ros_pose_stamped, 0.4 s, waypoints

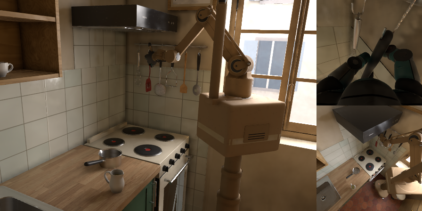R 717 336 1501, 98 10 -18, 6 -97 -23, 36, tips 0 -9 118, 33 19 119, -33 19 119. Camera -1180 927 1628, 91 -33 -24, -33 -94 4
pose: {position: {x: 0.7172, y: 0.3363, z: 1.5015}, orientation: {x: -0.765, y: 0.051, z: -0.632, w: 0.110}}
gripper: {position: 0.0356}
thumb: {thumb_x: 0.0000, thumb_y: -0.0088, thumb_z: 0.1184}
index: {index_x: 0.0327, index_y: 0.0189, index_z: 0.1193}
middle: {middle_x: -0.0330, middle_y: 0.0190, middle_z: 0.1190}

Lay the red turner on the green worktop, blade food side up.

pose: {position: {x: 0.7112, y: 0.3605, z: 1.5146}, orientation: {x: -0.739, y: 0.201, z: -0.596, w: 0.242}}
gripper: {position: 0.0206}
thumb: {thumb_x: 0.0000, thumb_y: -0.0011, thumb_z: 0.1138}
index: {index_x: 0.0263, index_y: 0.0154, index_z: 0.1206}
middle: {middle_x: -0.0301, middle_y: 0.0171, middle_z: 0.1183}
